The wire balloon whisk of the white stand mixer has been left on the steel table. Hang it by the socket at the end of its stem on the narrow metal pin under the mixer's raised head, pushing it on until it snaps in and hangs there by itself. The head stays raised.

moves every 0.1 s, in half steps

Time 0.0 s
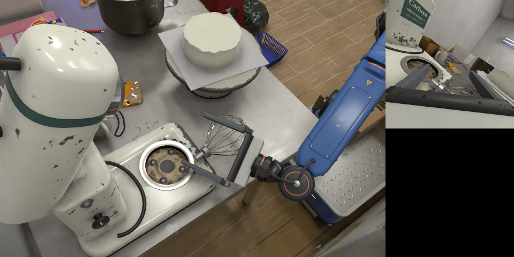C558 R509686356412507547540459582128

R502496501500500500489
R500488500496502501500
R497474497489508501478
R494466498477518500500
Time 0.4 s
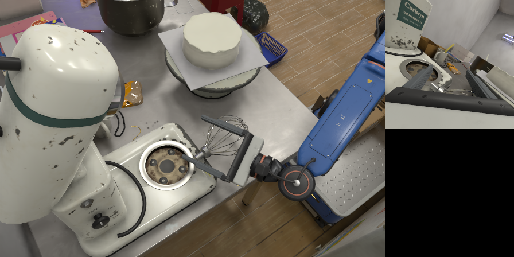C558 R508683355414510550544464583106

R496468499459528503489
R500474500450534504500
R504478501448538503489
R504480501446538503500
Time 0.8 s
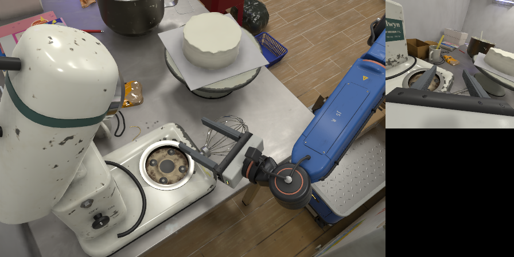C558 R508678355428530563565495576084

R504480499446538503489
R505482498446538503500
R506484496446538503489
R507482498446536503500
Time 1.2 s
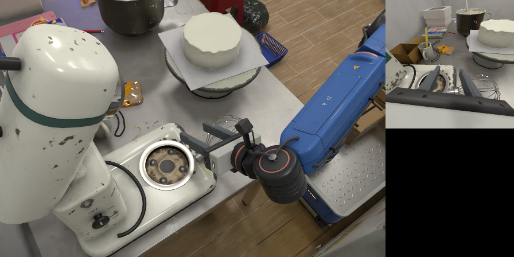C558 R509675355446555564583522551062

R508484496448536503500
R511484498448538503500
R515488499447538501500
R518492502446536503500
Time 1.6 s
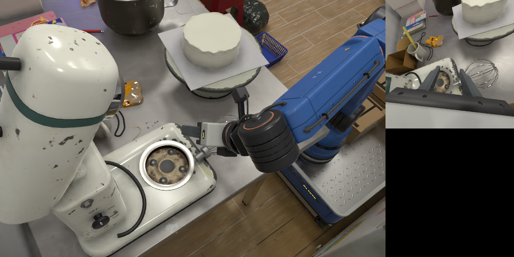C558 R511673354461577550592537514062

R523500502446536503500
R525506500446536503500
R522512499446536503500
R522512499446538503500
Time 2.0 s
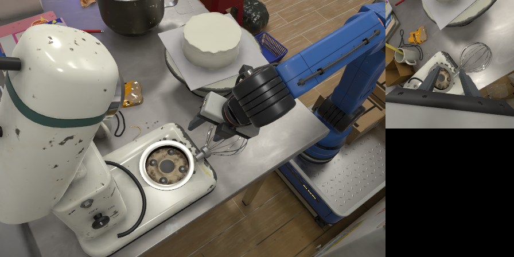C558 R516676354470592526589537474062

R520514498444538502500
R520512498444536502500
R520512498446536503500
R520512498449536501500
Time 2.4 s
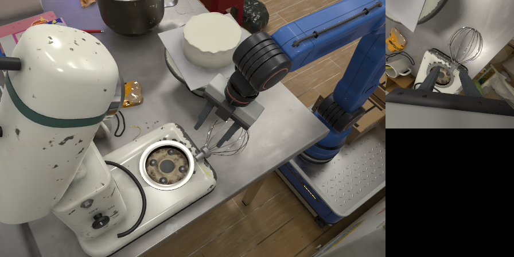C558 R519680354472596496576520439062

R519512500451534502500
R516512503457526502500
R516510503470520502500
R512508502482512502500
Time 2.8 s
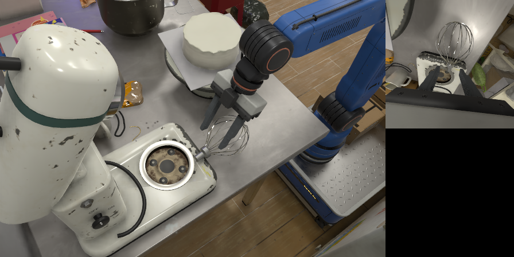C558 R522683354468592475563501423062

hold
R502498501498500499500
hold
R502496501500500500497
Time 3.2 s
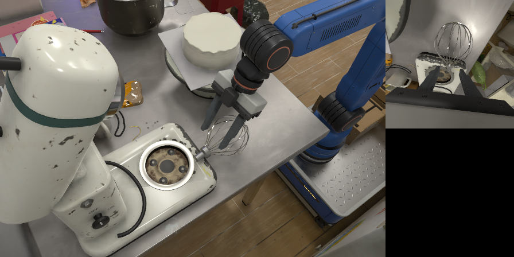C558 R522683355468591474563500422062

R499506496500500500497
R493522491
R486538487
R482550483502500501497
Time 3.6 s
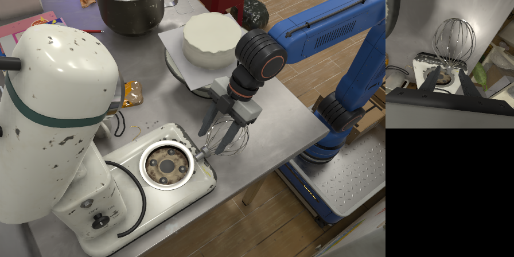C558 R520690353468591474563500422056

R482548483
R487538487499500502500
R492524493
R494518494
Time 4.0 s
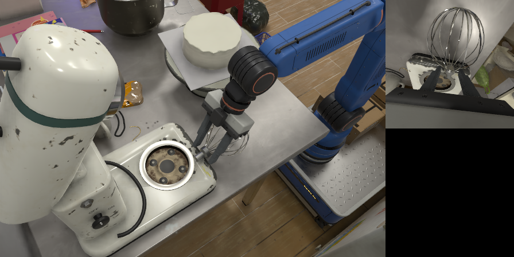C558 R517698350468591474563500422056

R497510497
R501502498500500500497
R502496501500500500497
hold
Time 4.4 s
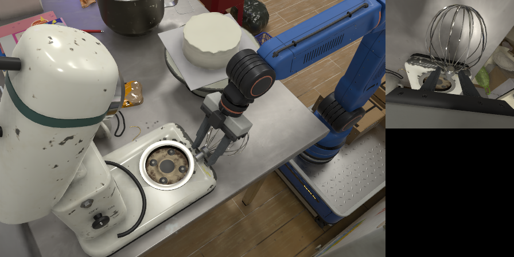C558 R516700350468591474563500422056

hold
R503494499500500500460
R503494499500500500460
R502496501500500500467
R502496501
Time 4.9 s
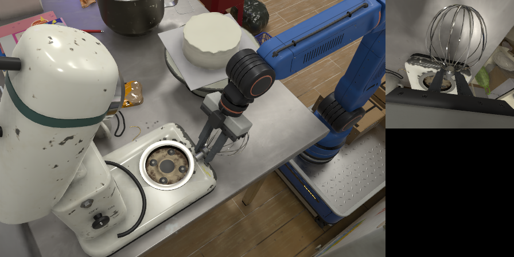C558 R516700350468591474563500422033

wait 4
R503494499
R504492499
R504492499
hold
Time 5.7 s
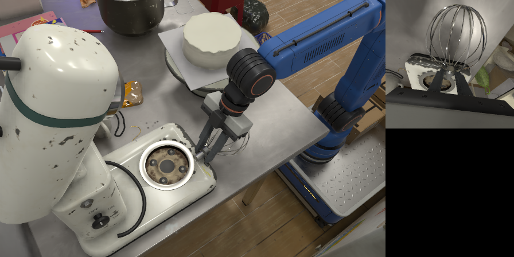C558 R517699350468591474563500422033

hold
R503476499
R500452500499500502500
R496426499495500507500
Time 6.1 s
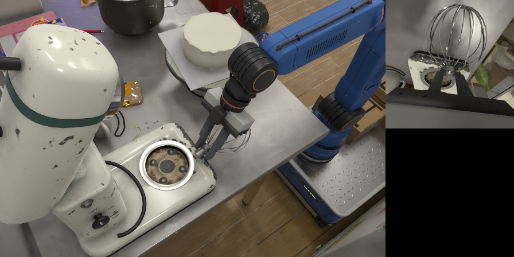C558 R516693350467591473563500422033

R491408497492502512500
R483398494488504515500
R475394492487504519500
R469392491486504523500
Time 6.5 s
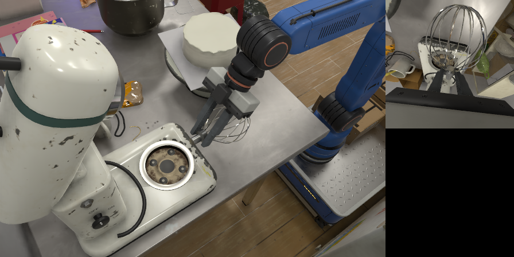C558 R512672348456584467561500421033

R465392490483504526500
R462396489483504526500
R457398489483504526500
R454398486483506526500
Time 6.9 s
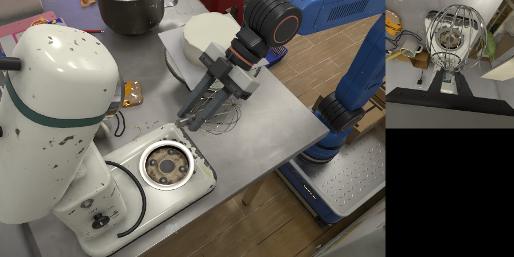C558 R502650346441570459558501419033

R452398486483506524500
R451400483484504522500
R448406480484504522500
R451418477487504519500
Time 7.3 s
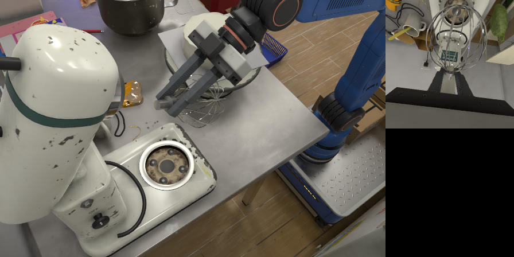C558 R491630342430555454555500417033

R455436476491502514500
R465452479
R474468483499500504500
R487482489
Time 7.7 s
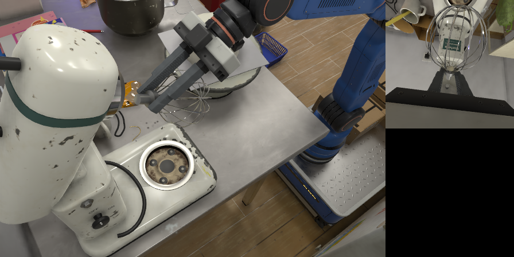C558 R484622337428551453555500416033

hold
hold
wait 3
R504494499
hold
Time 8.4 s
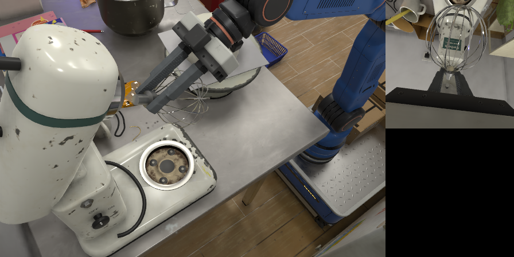C558 R483622337428550453555500416033

hold
hold
R489482490
R475468481
R472470478
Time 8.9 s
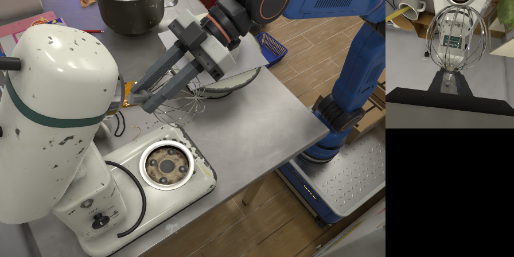C558 R481619335428551453555500416033

R481476483
R487482489
R490482492
R492486493
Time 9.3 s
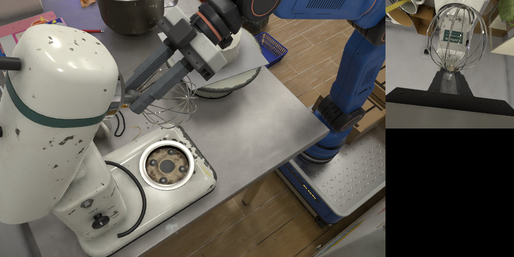C558 R477616333428551453555500416033

R496490494
R499492496
R499492496499500502500
hold
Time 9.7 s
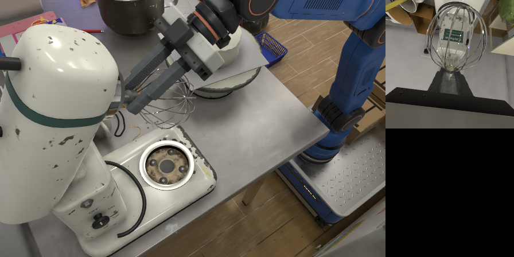C558 R476615332428551453555500416033

hold
R504494499
hold
R506496502
hold
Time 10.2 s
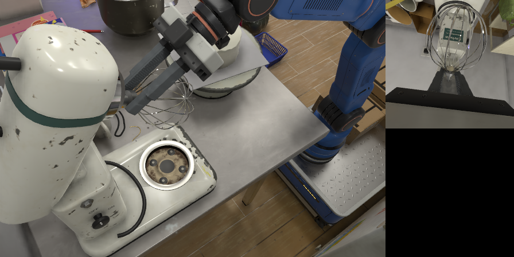C558 R475615332428550453555500416033

hold
R504494499
hold
hold
hold
R504496501500500500527
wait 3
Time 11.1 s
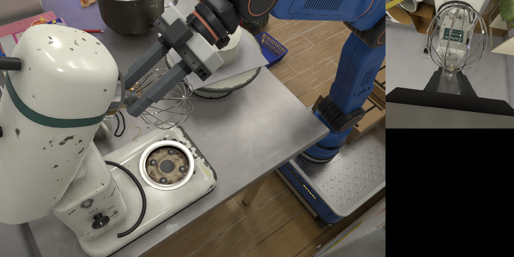C558 R475615332428551453555500416058

hold
R503496499
R508492501
R522484510
R539474522
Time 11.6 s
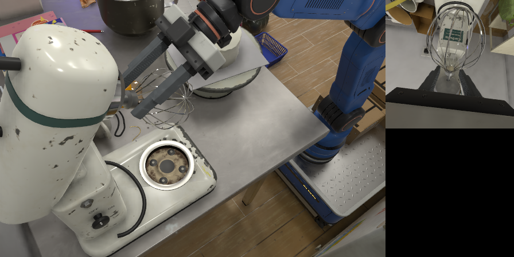C558 R477614333428551453555500416060

R554464533
R565460539
R574452544
R579454548
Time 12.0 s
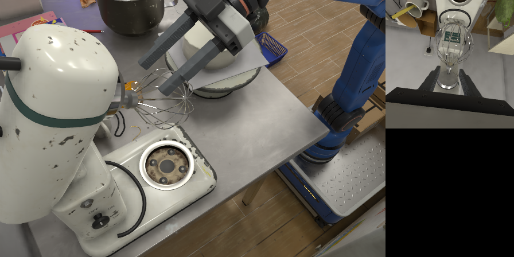C558 R490607341428550453555500416060

R580454549
R575458545
R562468536
R542478525
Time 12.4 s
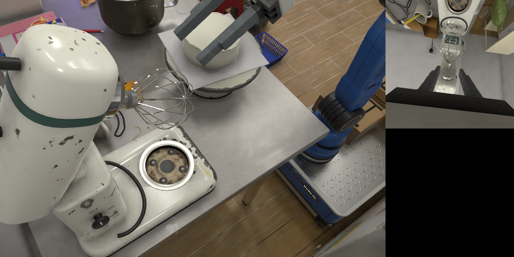C558 R505599351428550453555500416060

R521486512
hold
R504496499
R504496499
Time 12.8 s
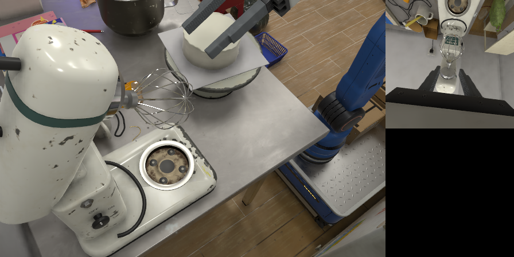C558 R507598352428551453555500416060

hold
hold
hold
hold
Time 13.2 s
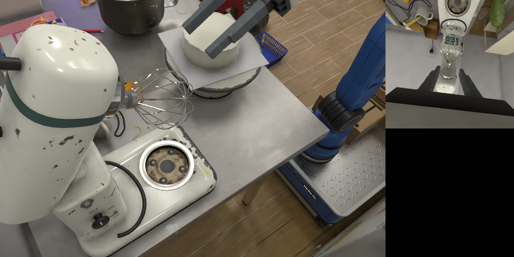C558 R507598352428551453555500416060

hold
hold
hold
hold
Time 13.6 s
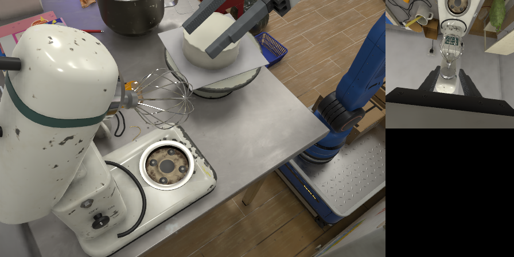C558 R507598352428551453555500416060

done
